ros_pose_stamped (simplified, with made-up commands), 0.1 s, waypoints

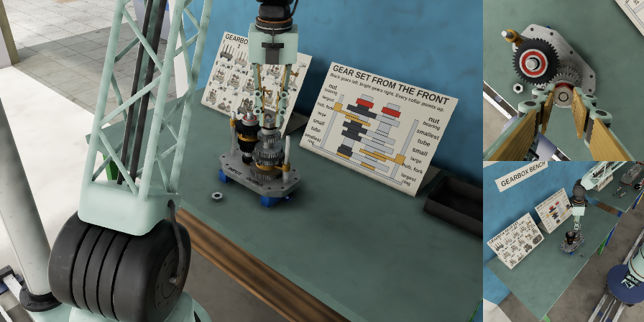R 659 275 244, 0 0 -100, 62 -78 0, 29. Camera -160 -394 798, 61 57 -55, 69 -73 0
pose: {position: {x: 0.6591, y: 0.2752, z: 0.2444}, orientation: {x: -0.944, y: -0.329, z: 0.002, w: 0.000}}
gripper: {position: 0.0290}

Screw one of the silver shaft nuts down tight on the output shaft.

pose: {position: {x: 0.6599, y: 0.2760, z: 0.2451}, orientation: {x: -0.943, y: -0.332, z: -0.002, w: -0.001}}
gripper: {position: 0.0443}
